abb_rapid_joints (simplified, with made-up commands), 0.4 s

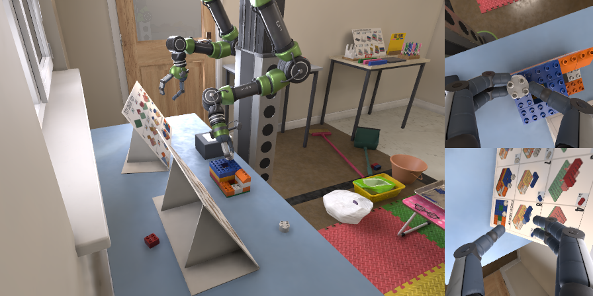R joints -10 -40 142 7 -109 10, 268 -173 207, 53 10 -84, 84 -2 54, 46, tips 0 -32 146, 12 31 147, -12 32 147. L joints -11 -39 117 -44 -87 -104, 164 295 75, -29 15 -94, 42 91 2, 24, tips 0 20 128, 12 -19 130, -12 -22 130. Torso joints 705. Base. Camera 629 1199 660, -38 -80 -47, -91 42 1
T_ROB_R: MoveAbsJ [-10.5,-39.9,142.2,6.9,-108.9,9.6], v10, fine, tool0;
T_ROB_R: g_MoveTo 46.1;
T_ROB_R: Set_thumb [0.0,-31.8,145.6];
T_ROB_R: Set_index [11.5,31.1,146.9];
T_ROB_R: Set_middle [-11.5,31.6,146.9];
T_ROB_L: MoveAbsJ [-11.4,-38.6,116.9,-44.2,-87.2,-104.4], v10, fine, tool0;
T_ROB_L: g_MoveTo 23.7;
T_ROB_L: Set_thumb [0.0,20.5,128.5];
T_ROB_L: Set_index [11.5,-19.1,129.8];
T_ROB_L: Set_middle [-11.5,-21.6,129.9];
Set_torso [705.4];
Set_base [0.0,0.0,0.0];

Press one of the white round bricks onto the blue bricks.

T_ROB_R: MoveAbsJ [-10.6,-39.8,142.2,6.9,-108.9,9.7], v10, fine, tool0;
T_ROB_R: Set_thumb [0.0,-32.0,145.6];
T_ROB_R: Set_index [11.5,31.6,146.9];
T_ROB_R: Set_middle [-11.5,31.3,146.9];
T_ROB_L: MoveAbsJ [-11.0,-38.1,114.5,-44.3,-85.3,-103.5], v30, fine, tool0;
T_ROB_L: g_MoveTo 8.8;
T_ROB_L: Set_thumb [0.0,10.0,123.9];
T_ROB_L: Set_index [11.5,-9.9,125.6];
T_ROB_L: Set_middle [-11.5,-9.1,122.6];
Set_base [0.0,0.1,0.0];
